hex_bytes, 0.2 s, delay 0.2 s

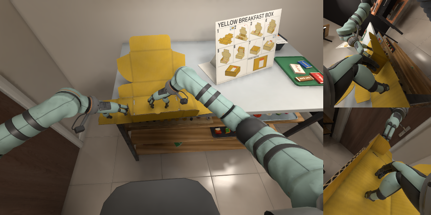R -7 528 387, 0 100 0, -100 0 4, 50, tips 13 8 105, 17 70 105, 3 71 105. L -183 495 316, 3 96 26, -96 10 -27, 50, tips 13 -8 105, 18 -71 106, 4 -70 105. Base. Camera 1403, 1 81 58, 100 -1 0

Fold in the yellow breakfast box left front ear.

8077FD7FC8008008005AF80080080080D80C8098008008008C86CD83B73F84F80A5FE800800800800800800800800800800800800
